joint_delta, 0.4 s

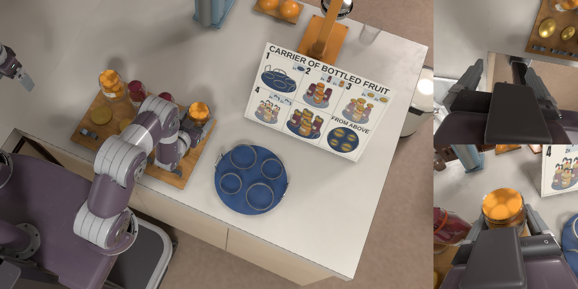R joints 2 51 49 90 0 -75 1, 526 -202 994, 91 -2 -42, -3 -100 -1, 80. L joints 23 8 15 124 0 34 -23, 333 304 1183, 0 0 -100, 0 -100 0, 94. Torso joints 901. Base. Camera -11 -515 2330, 33 15 -93, 41 -91 0

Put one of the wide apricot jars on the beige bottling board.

R500532500472502495496514 L499501500499500500501500 B500500500
